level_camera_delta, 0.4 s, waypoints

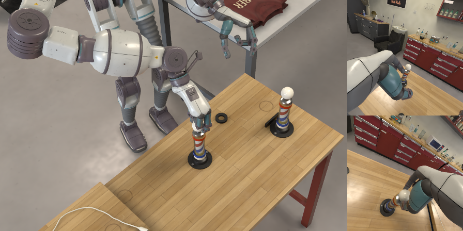R 0 1356 1088, 0 100 0, 49 0 -87, 20, tips 17 29 152, 25 85 155, 9 54 81. L 152 1252 1316, 1 71 -71, -100 0 -1, 39, tips 21 -17 153, 21 -99 155, 9 -54 92. Base. Camera 1565, -5 77 64, 100 6 0

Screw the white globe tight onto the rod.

R499499500500517501485t511531491i503469490m500501498 L500500500500500500501t500500500i500500500m500500499 B500500500
